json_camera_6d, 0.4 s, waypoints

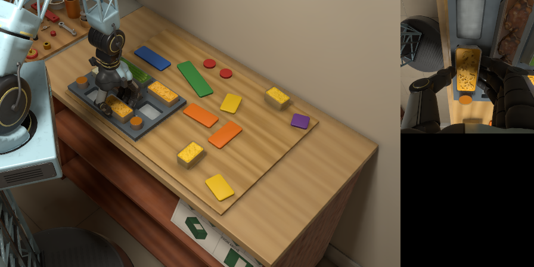R -282 -99 1640, -2 66 75, 68 -54 49, 48, tips 0 -36 176, 30 34 178, 0 34 178, -30 34 178. Base. Camera 1243, 2 -66 -75
{"arm": {"position": [-0.282, -0.099, 1.640], "rotation": [-0.731, -0.522, 0.439, 0.682, -0.540, 0.494], "gripper": 0.048, "thumb": [0.000, -0.036, 0.176], "index": [0.030, 0.034, 0.178], "middle": [0.000, 0.034, 0.178], "ring": [-0.030, 0.034, 0.178]}, "base": [0.000, 0.000, 0.000]}

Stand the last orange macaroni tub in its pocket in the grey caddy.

{"arm": {"position": [-0.281, -0.095, 1.643], "rotation": [-0.730, -0.523, 0.439, 0.683, -0.540, 0.493], "gripper": 0.033, "thumb": [0.000, -0.028, 0.174], "index": [0.030, 0.030, 0.177], "middle": [0.000, 0.029, 0.177], "ring": [-0.030, 0.029, 0.177]}, "base": [0.000, 0.000, 0.000]}
